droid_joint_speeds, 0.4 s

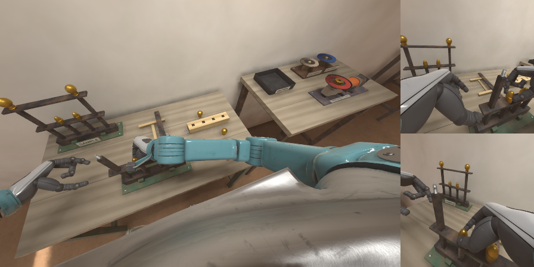R joints 39 10 -69 113 9 -70 85, 379 130 175, -7 57 -82, 99 13 1, 7, tips 17 30 124, 16 60 125, 7 45 63. L joints 35 94 -67 123 149 -6 -24, 376 282 203, 0 -71 -70, -100 0 0, 37, tips 15 -11 124, 15 -83 126, 6 -44 74. Torso joints 331. Base. Head -21 57. Camera 125 -24 633, 51 -19 -84, -35 -94 0

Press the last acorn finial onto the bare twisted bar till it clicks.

[-0.05, 0.00, -0.02, -0.08, -0.05, 0.10, 0.00, 1.00, 0.000, 0.003, 0.000, 0.001, -0.003, 0.000, 0.000, 0.000, 0.000, 0.00, -0.01, 0.01, -0.01, -0.01, -0.01, 0.01, 0.62, 0.000, 0.000, 0.000, 0.000, 0.000, 0.000, 0.000, 0.000, 0.000, 0.000, 0.000, 0.000, 0.000, 0.00, 0.00]
